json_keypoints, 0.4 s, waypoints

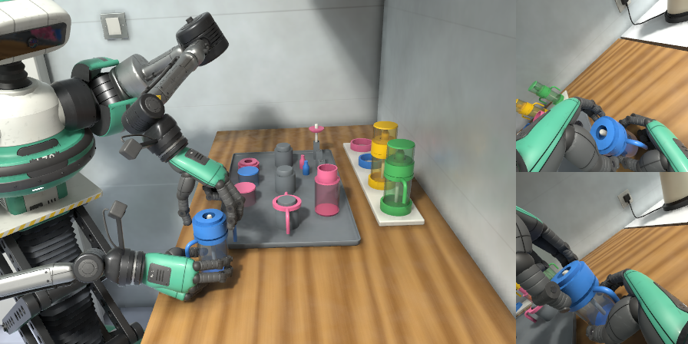R 544 112 35, -2 94 -34, 100 2 0, 50, tips 15 10 124, 24 74 125, 6 76 125, -10 43 56, -22 42 51. L 538 113 118, 1 -1 -100, -84 -54 0, 69, tips 15 -5 124, 24 -89 125, 6 -89 125, -10 -40 66, -21 -39 60. Base. Camera 1083 -321 516, -63 66 -41, 74 67 -5
{"right": {"points": [547.0, -1.2, 75.4, 509.3, 110.7, 34.5, 579.3, 112.5, 34.8], "thumb": [15.4, 9.9, 124.3], "index": [23.8, 74.3, 125.5], "middle": [6.3, 75.6, 125.2], "ring": [-10.3, 42.9, 56.2], "little": [-21.8, 41.6, 50.8]}, "left": {"points": [537.4, 114.7, 237.7, 501.0, 88.9, 117.7, 575.7, 137.0, 117.6], "thumb": [15.2, -4.9, 124.2], "index": [23.6, -88.6, 125.3], "middle": [6.1, -88.9, 125.4], "ring": [-9.9, -40.0, 65.8], "little": [-21.0, -38.6, 59.6]}, "base": [0.0, 0.0, 0.000]}

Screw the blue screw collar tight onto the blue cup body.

{"right": {"points": [547.1, -1.1, 75.0, 516.8, 111.1, 34.2, 572.1, 112.5, 34.4], "thumb": [17.4, 45.0, 117.3], "index": [22.2, 59.3, 122.2], "middle": [5.4, 58.8, 120.1], "ring": [-10.6, 43.1, 56.1], "little": [-21.4, 41.6, 50.7]}, "left": {"points": [537.9, 113.4, 236.0, 530.5, 68.7, 116.3, 545.9, 156.3, 115.7], "thumb": [15.4, -4.7, 124.1], "index": [23.6, -89.0, 125.3], "middle": [6.1, -89.0, 125.5], "ring": [-9.9, -40.0, 65.9], "little": [-20.7, -38.7, 59.6]}}
